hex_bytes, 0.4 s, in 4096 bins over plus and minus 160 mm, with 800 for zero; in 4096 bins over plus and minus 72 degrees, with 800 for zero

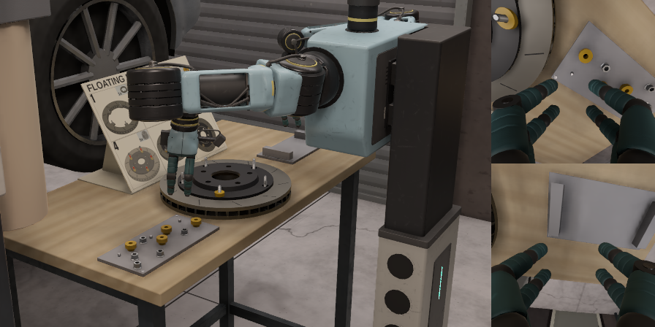R 144 577 1939, 9 99 -4, 40 0 92, 59, tips 19 -37 131, 19 38 131, -19 37 131, -19 -37 131. L -146 595 1482, -10 100 1, 2 1 -100, 35, tips 19 26 131, 19 -26 131, -19 -25 131, -19 25 131. Base. Camera 1546, 0 35 94, 100 0 0

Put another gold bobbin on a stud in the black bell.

8007FC7FE8008008007A08008008008008008008008008008008008007019E9A2E846804AD4AF7800800800800800800800800800800800800800800800
